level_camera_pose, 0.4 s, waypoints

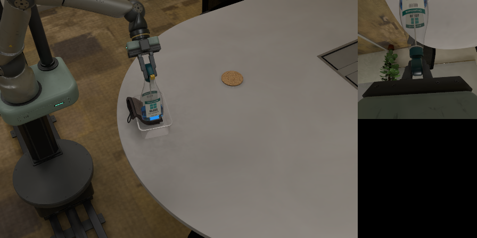R -105 972 1064, 25 64 -73, 95 0 32, 21. Base. Camera 1305, 0 75 66, 100 1 0
R474743516525564427595500532021 B500500500

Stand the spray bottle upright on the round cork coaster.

R488734528540564434586500552011
